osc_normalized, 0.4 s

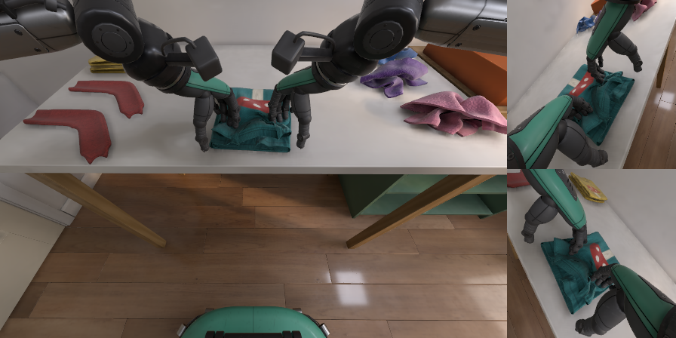R 535 -71 831, -11 -1 -99, 89 45 -10, 76, tips 15 1 124, 21 92 125, 4 93 125, -12 93 122, -27 91 108. L 526 68 829, -11 -1 -99, -84 54 8, 76, tips 15 -1 124, 21 -92 125, 4 -93 125, -13 -93 122, -27 -94 107. Base. Head 0 32. Camera 246 0 1085, 59 0 -81, 0 -100 0

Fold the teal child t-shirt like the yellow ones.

[0.000, 0.000, 0.000, 0.000, 0.000, 0.000, -0.58, 0.000, 0.000, 0.000, 0.000, 0.000, 0.000, 0.000, 0.000, 0.000, 0.000, 0.000, 0.000, 0.000, 0.000, 0.000, 0.000, 0.000, 0.000, 0.000, 0.000, 0.000, -0.59, 0.000, 0.000, 0.000, 0.000, 0.000, 0.000, 0.000, 0.000, 0.000, -0.002, 0.006, -0.005, 0.000, 0.000, 0.000, -0.075, 0.000, 0.000, 0.000, 0.000]
